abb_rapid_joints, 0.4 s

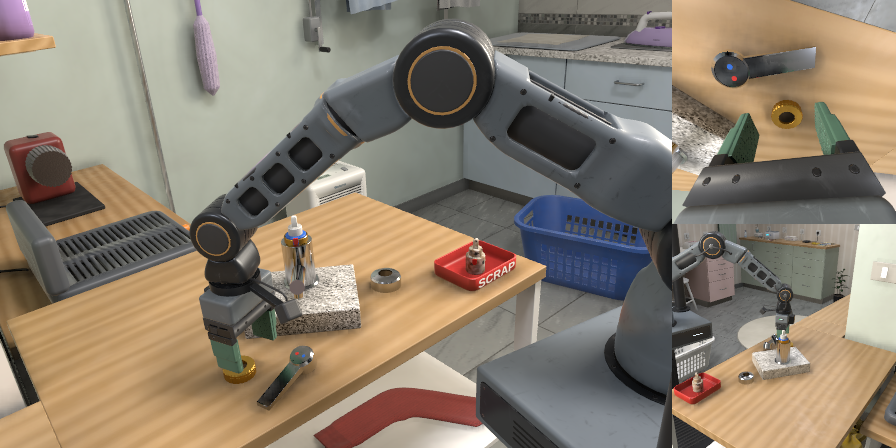R joints -49 50 79 0 51 15, 420 409 59, 0 -1 -100, -57 82 -1, 70. Torso joints 478. Camera -257 552 546, 83 -37 -42, -44 -90 -8
MoveAbsJ [-48.8,50.2,79.4,-0.5,50.5,14.6], vmax, fine, tool0;
g_MoveTo 69.9;
Set_torso [477.5];

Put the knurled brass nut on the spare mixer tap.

MoveAbsJ [-48.3,57.2,72.8,-0.5,50.2,14.1], vmax, fine, tool0;
